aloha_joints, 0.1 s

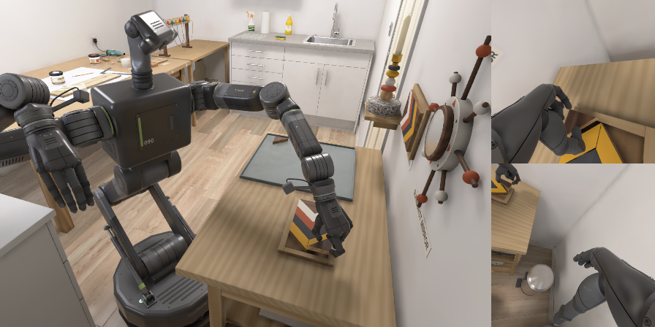R joints 126 88 -73 132 -84 97 -136, 333 -341 258, 0 0 -100, 100 0 0, 96, tips 15 -12 123, 21 106 124, 4 106 125, -13 107 122, -28 104 102. L joints 108 15 -124 53 107 -36 18, 717 111 39, 0 -1 -100, -95 33 0, 23, tips 17 -20 107, 17 -72 108, 7 -45 63, -10 -42 56, -22 -41 51. Torso joints 212. Base. Camera 964 -464 663, -59 61 -53, 71 71 2
[1.884, 0.269, -2.165, 0.931, 1.876, -0.635, 0.316, 0.24, 0.017, -0.020, 0.107, 0.017, -0.072, 0.108, 0.007, -0.045, 0.063, -0.010, -0.042, 0.056, -0.022, -0.041, 0.051, 2.196, 1.539, -1.268, 2.307, -1.466, 1.693, -2.368, 1.00, 0.015, -0.012, 0.123, 0.021, 0.106, 0.124, 0.004, 0.106, 0.125, -0.013, 0.107, 0.122, -0.028, 0.104, 0.102, 0.212, 0.000, 0.000, 0.000]

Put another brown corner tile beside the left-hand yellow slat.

[1.881, 0.270, -2.167, 0.932, 1.873, -0.632, 0.317, 0.08, 0.017, -0.024, 0.105, 0.017, -0.067, 0.106, 0.007, -0.044, 0.063, -0.010, -0.042, 0.056, -0.021, -0.041, 0.051, 2.196, 1.539, -1.268, 2.307, -1.466, 1.693, -2.369, 1.00, 0.015, -0.012, 0.123, 0.021, 0.106, 0.124, 0.004, 0.106, 0.125, -0.013, 0.107, 0.122, -0.028, 0.104, 0.102, 0.212, 0.000, 0.000, 0.000]
